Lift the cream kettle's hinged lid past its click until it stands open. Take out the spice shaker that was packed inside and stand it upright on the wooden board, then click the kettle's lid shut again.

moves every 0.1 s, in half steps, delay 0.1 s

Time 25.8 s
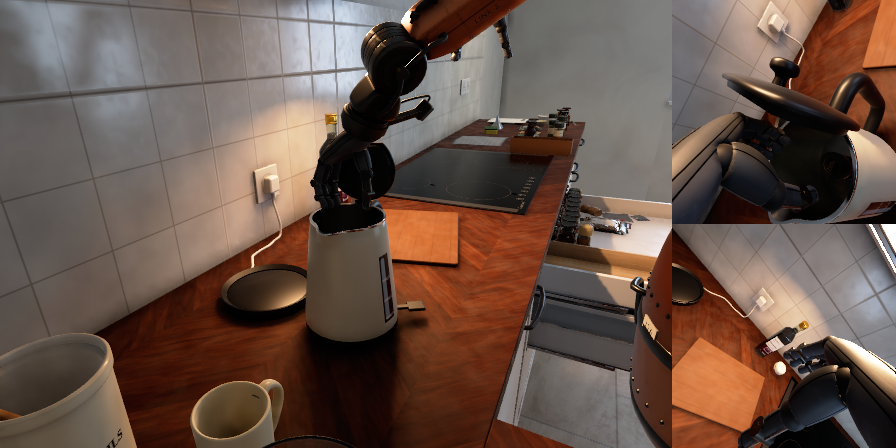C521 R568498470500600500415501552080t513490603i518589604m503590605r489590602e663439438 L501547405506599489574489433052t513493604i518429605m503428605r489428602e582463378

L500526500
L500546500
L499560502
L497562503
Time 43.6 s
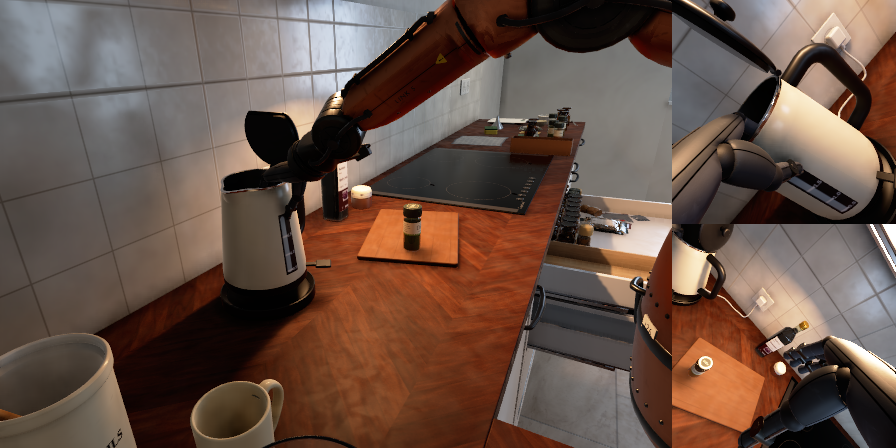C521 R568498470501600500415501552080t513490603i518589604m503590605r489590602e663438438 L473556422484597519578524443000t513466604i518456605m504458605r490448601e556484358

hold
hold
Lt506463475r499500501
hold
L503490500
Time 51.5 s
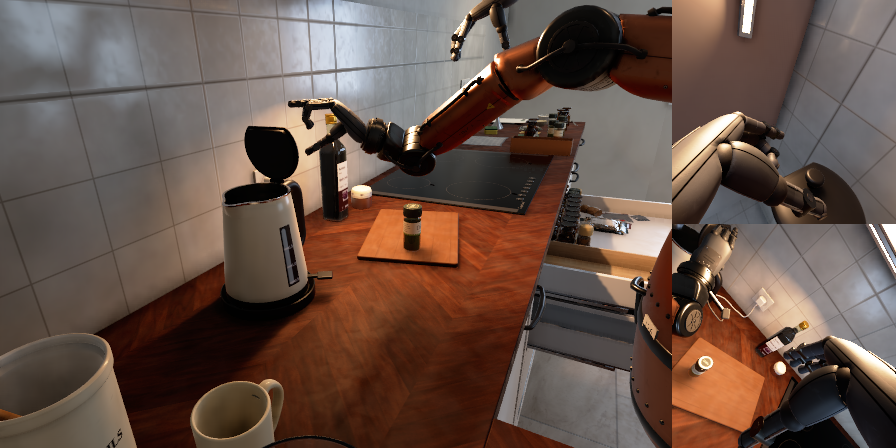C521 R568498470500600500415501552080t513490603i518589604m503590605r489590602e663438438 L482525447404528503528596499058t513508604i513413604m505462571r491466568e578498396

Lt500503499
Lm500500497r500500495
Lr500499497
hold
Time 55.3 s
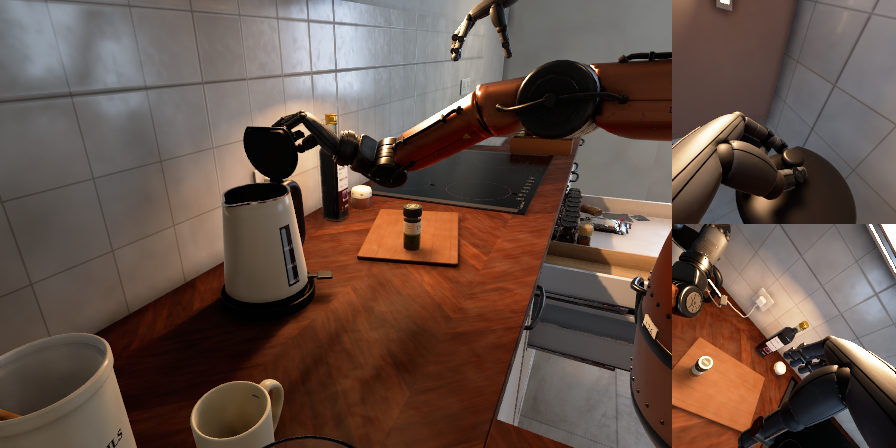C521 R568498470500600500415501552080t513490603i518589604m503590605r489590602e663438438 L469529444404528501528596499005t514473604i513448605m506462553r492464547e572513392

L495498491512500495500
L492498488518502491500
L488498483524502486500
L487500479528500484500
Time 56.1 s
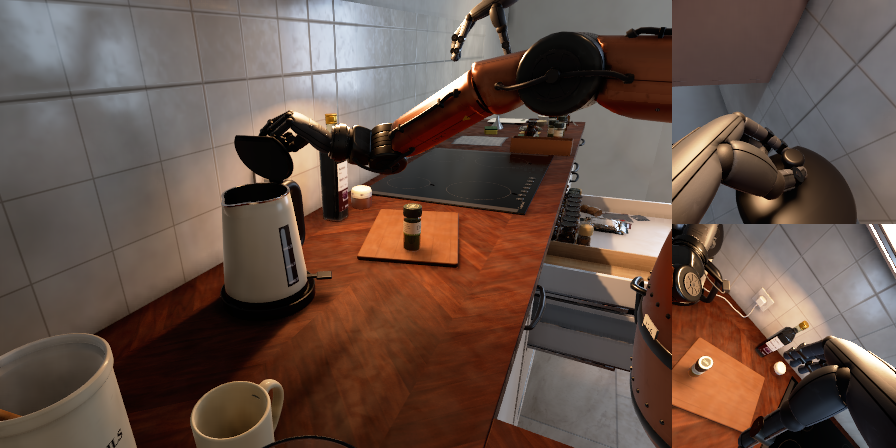C521 R568498470500600500415501552080t513490603i518589604m503590605r489590602e663438438 L465530437411544514546583531005t514472604i513448605m506462553r492464547e569502388

L488508477531500481500
L488510477531500481500
L488510480531500481500
L490512481531500481500
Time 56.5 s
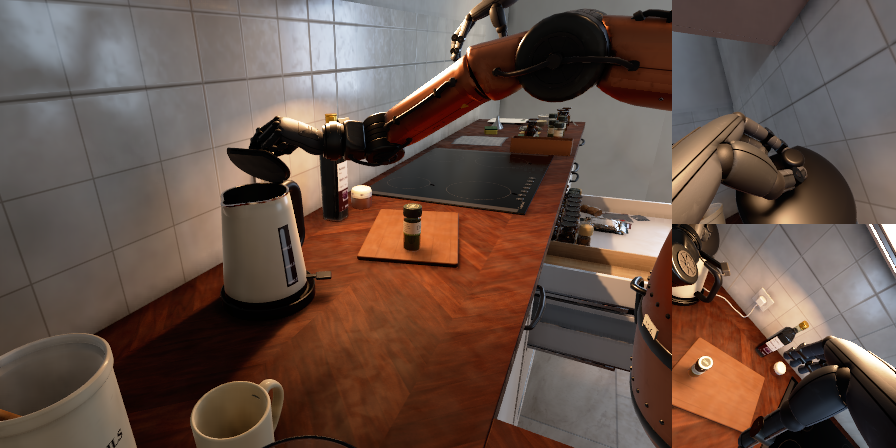C521 R568498470500600500415501552080t513490603i518589604m503590605r489590602e663438438 L463533433418551526556566549005t514473604i513448605m506462553r492464547e566497383

L490514481532500483500
L490516481532500483500
L490516481531500481500
L491518482531500481500
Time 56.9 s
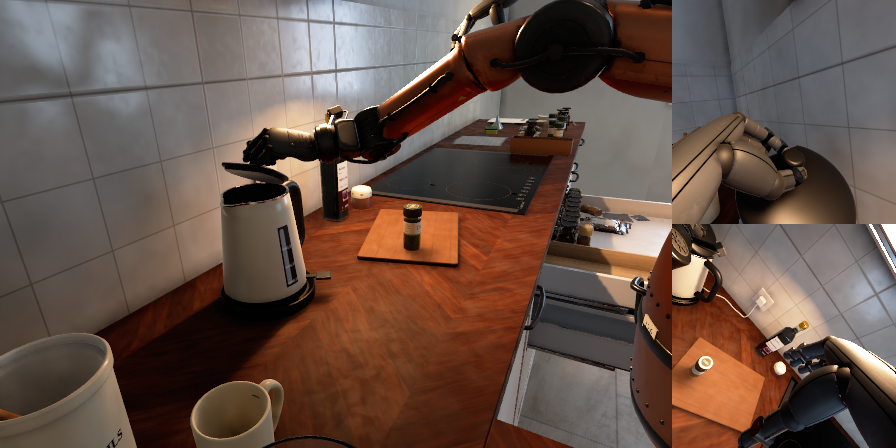C521 R568498470500600500415501552080t513490603i518589604m503590605r489590602e663438438 L461536430425553539564544563005t514473604i513448605m506462553r492464547e563494378

L493520484531500481500
L493522486531500481500
L495520488531500481500
L496520489530500483500
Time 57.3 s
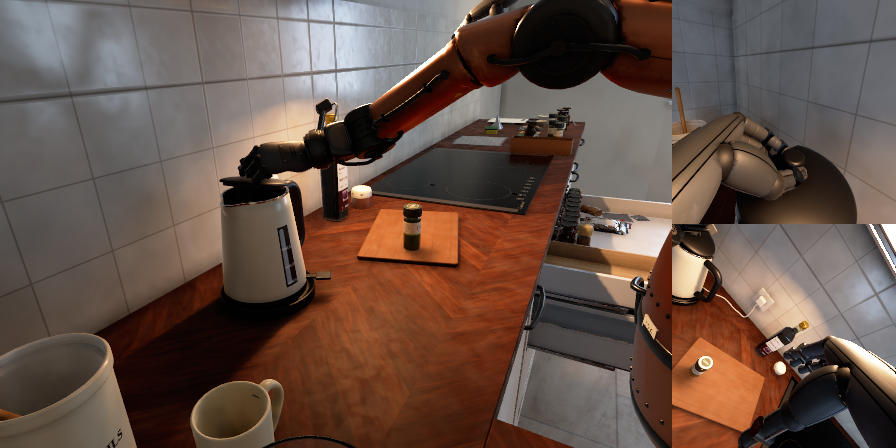C521 R568498470500600500415501552080t513490603i518589604m503590605r489590602e663438438 L459541427433552552569517571005t514473604i513449605m506462553r492464547e560493373

L496518492525500485500
L498514493520500488500
L499510494514500493500
L498510496507500495500
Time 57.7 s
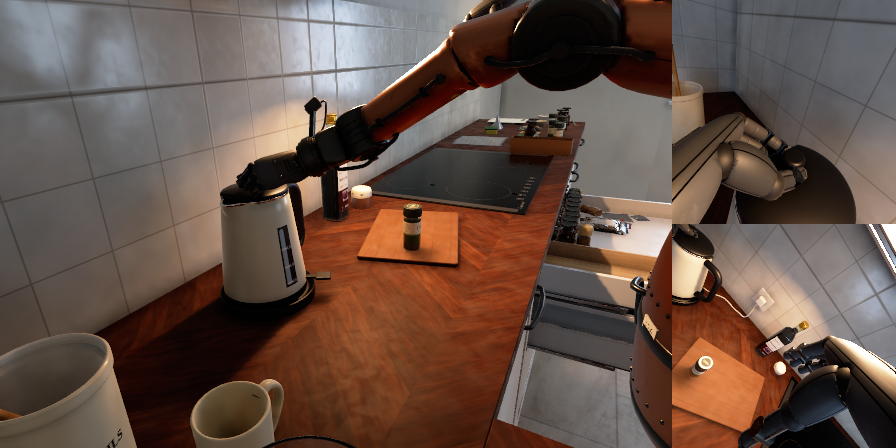C521 R568498470500600500415501552080t513490603i518589604m503590605r489590602e663438438 L459544426438548562569498572005t513473604i514449605m506462553r492464547e558492369

hold
hold
L498502499
L500496497t500492498i501506498r500499500
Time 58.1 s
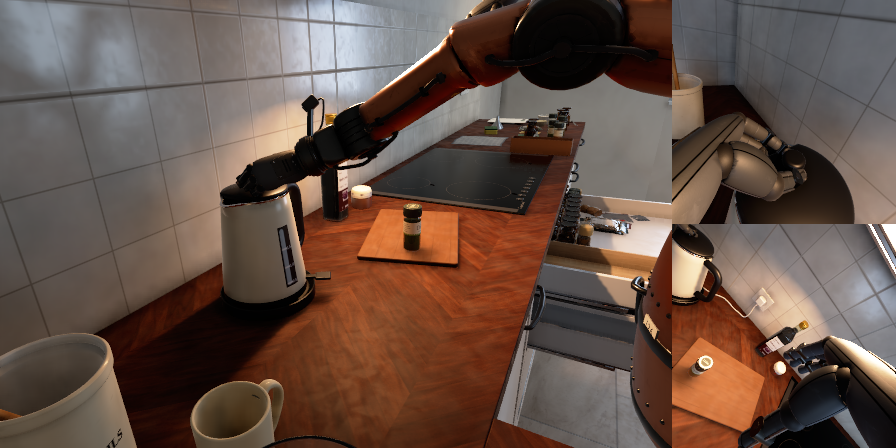C521 R569498470500600500415501552080t513490603i518589604m503590605r489590602e663438438 L459544426439549562569495572005t513473604i514450605m506462553r492465547e558492369

Lt500497499i500502499r500499500
L500496500t500501500i500499500r500501500
Lt500503500i500497500r500501500
L500496500t500504500i500495500
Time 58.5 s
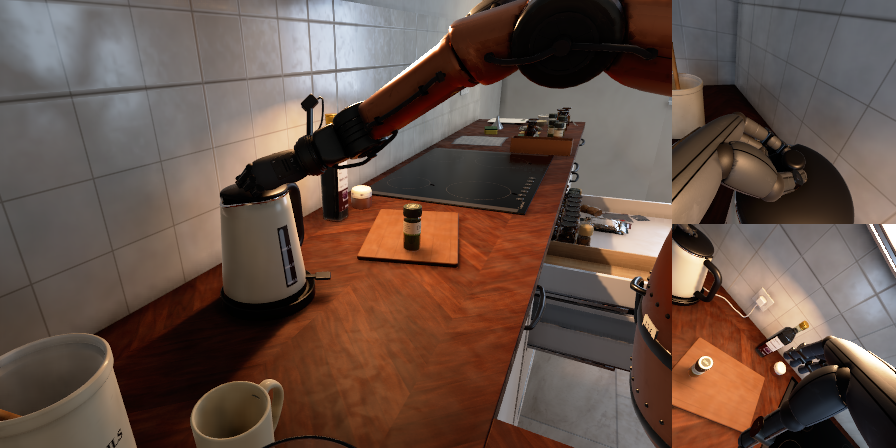C521 R568498470500600500415501552080t513490603i518589604m503590605r489590602e663438438 L459544426439549562569495572008t512475604i513448605m506462553r492465547e558492369

Lt501511500i500488500m500501504r500501502
Lt502512500m500500505r500501506
Lt501507500m500500505r500501507
Lt500502500m500500505
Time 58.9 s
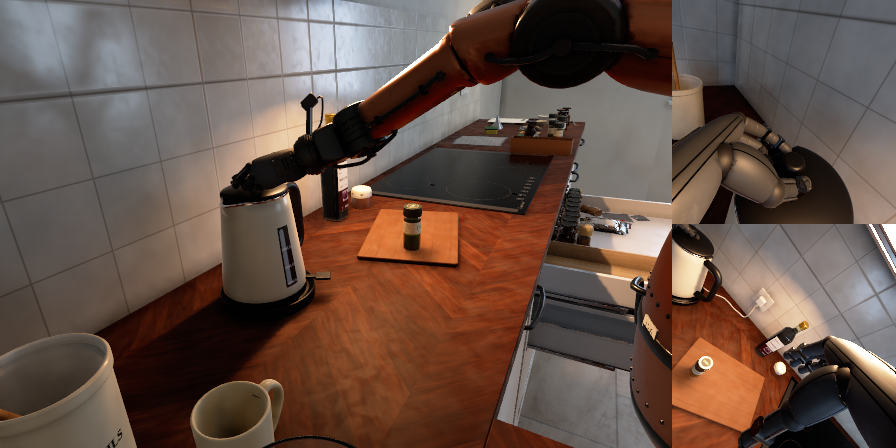C521 R568498470500600500415501552080t513490603i518589604m503590605r489590602e663438438 L458543426439548562569495572024t513486604i513437605m506463557r492466551e558492369

Lm500501504r500500503
L501498498i499500501m500501503
L508492494r500500501
L513482487t500506500i500493500m500500501
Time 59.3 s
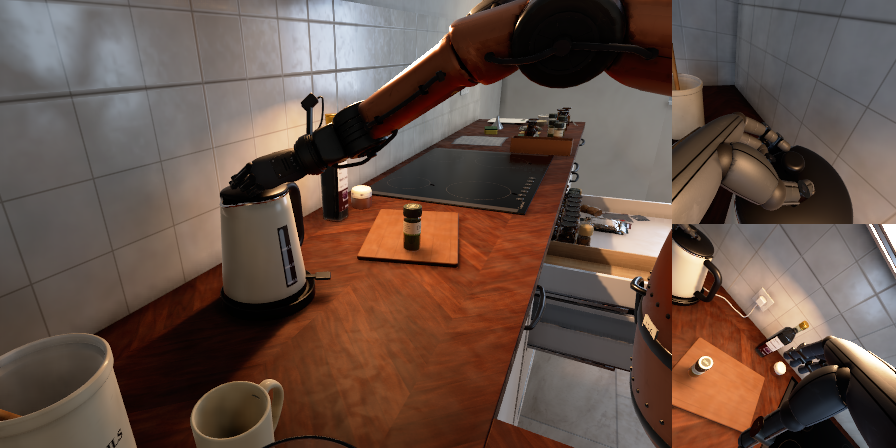C521 R568498470501600500415501552080t513490603i518589604m503590605r489590602e663438438 L459543425439548562569495572025t513487604i513435605m505464561r492466555e558491368

L525470479t500515501i500484500
L538460472t500514500
L555454468
L568452465
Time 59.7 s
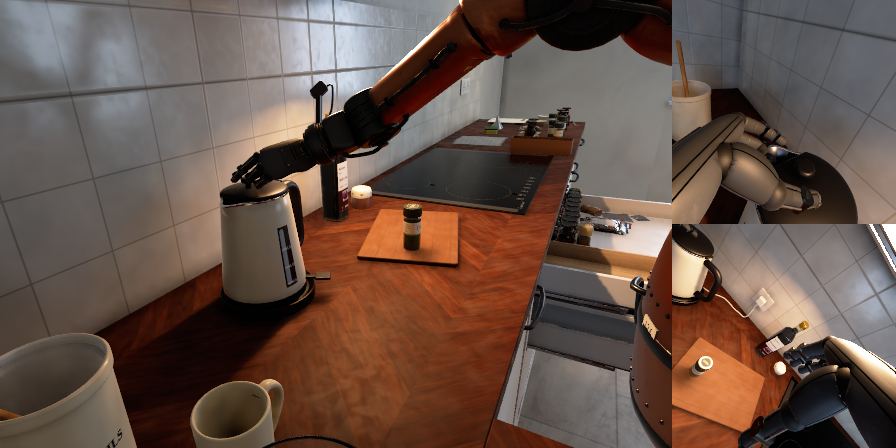C521 R568498470501600500415501552080t513490603i518589604m503590605r489590602e663438438 L466536421439548563569495572045t513500605i513420606m505464562r492466555e561476362

L574450463
L573452464
L563458471
L549468478
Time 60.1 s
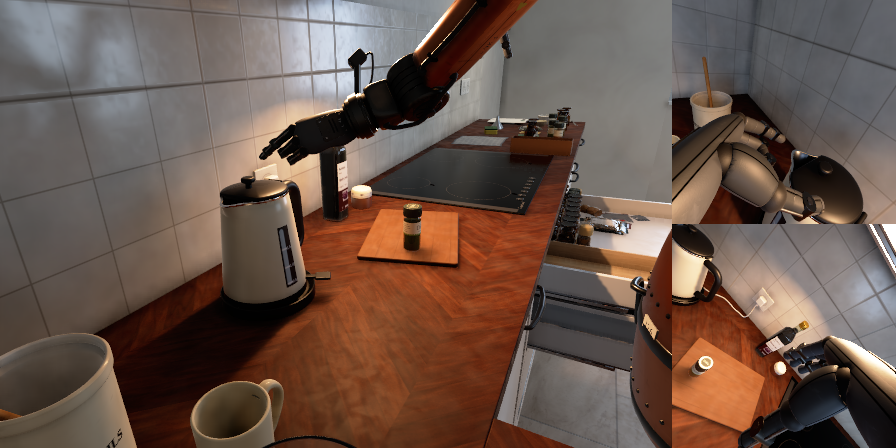C521 R568498470501600500415501552080t513490603i518589604m503590605r489590602e663438438 L481525413439548563570495572048t513502604i513420606m505464562r492466555e569461353

L531480487
L515490494
L504496498
hold
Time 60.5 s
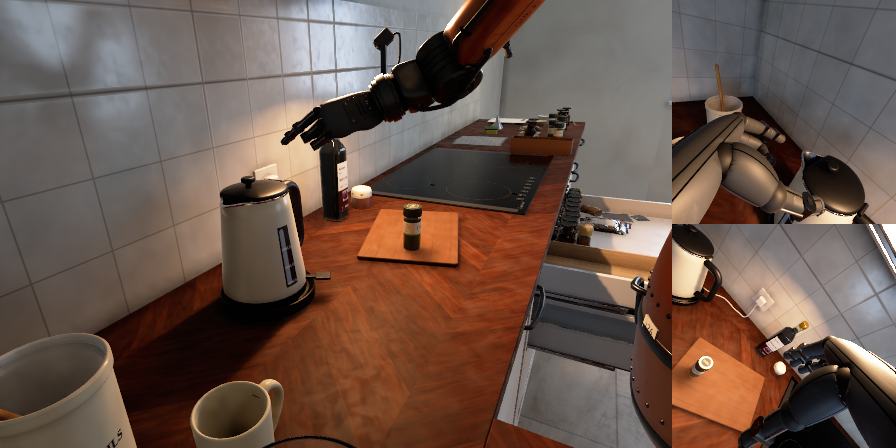C521 R568498470500600500415501552080t513490603i518589604m503590605r489590602e663438438 L487522410439548562569495572048t513502604i513420606m505464562r492466555e572457350

hold
hold
hold
hold
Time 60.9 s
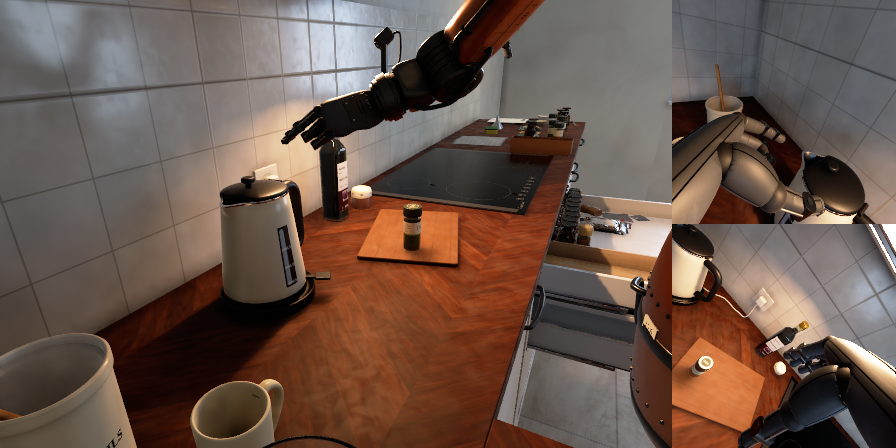C521 R568498470500600500415501552080t513490603i518589604m503590605r489590602e663438438 L487522410439548562569495572048t513502604i513420606m505464562r492466555e572457350

hold
hold
hold
hold
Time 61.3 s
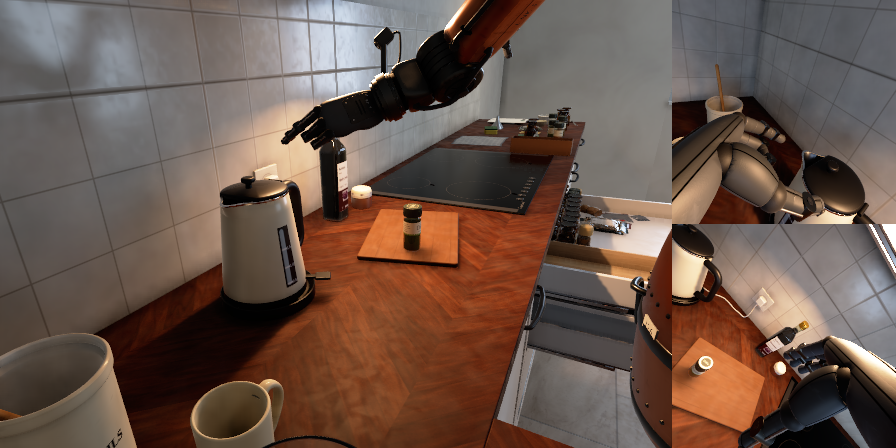C521 R568498470500600500415501552080t513490603i518589604m503590605r489590602e663438438 L487522410439548562569495572048t513502604i513420606m505464562r492466555e572457350

done
